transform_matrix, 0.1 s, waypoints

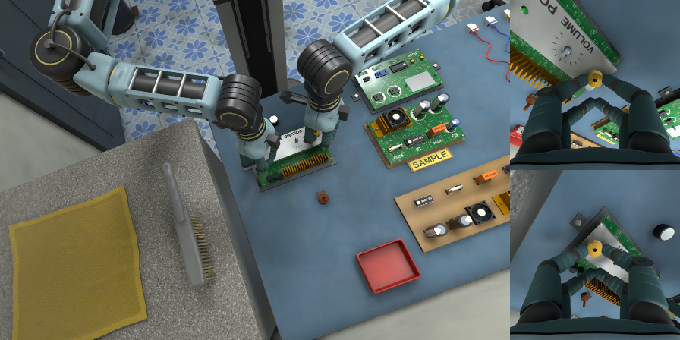R 476 -59 52, 5 7 -100, -80 59 0, 15, tips 18 -15 130, 19 15 131, -19 6 127, -19 -6 127. L 455 88 52, 5 7 -100, -81 59 0, 15, tips 20 16 131, 19 -15 131, -19 -5 127, -19 6 127. Base. Camera 731 -40 660, -35 -7 -93, 19 97 -14
right matrix: -0.592 -0.805 0.047 0.476 -0.802 0.593 0.066 -0.059 -0.081 0.001 -0.997 0.052; gripper: 0.015; thumb: 0.018 -0.015 0.130; index: 0.019 0.015 0.131; middle: -0.019 0.006 0.127; ring: -0.019 -0.006 0.127
left matrix: -0.589 -0.807 0.047 0.455 -0.804 0.591 0.068 0.088 -0.082 0.002 -0.997 0.052; gripper: 0.015; thumb: 0.020 0.016 0.131; index: 0.019 -0.015 0.131; middle: -0.019 -0.005 0.127; ring: -0.019 0.006 0.127
base: 0.000 0.000 0.000

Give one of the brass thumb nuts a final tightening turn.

right matrix: -0.830 -0.554 0.067 0.480 -0.553 0.832 0.045 -0.063 -0.081 0.000 -0.997 0.052; gripper: 0.000; thumb: 0.018 -0.003 0.126; index: 0.019 -0.005 0.122; middle: -0.019 -0.002 0.123; ring: -0.019 0.003 0.123
left matrix: -0.824 -0.562 0.066 0.458 -0.560 0.827 0.049 0.084 -0.082 0.003 -0.997 0.051; gripper: 0.001; thumb: 0.019 0.002 0.125; index: 0.019 0.006 0.122; middle: -0.019 0.004 0.123; ring: -0.019 -0.003 0.123
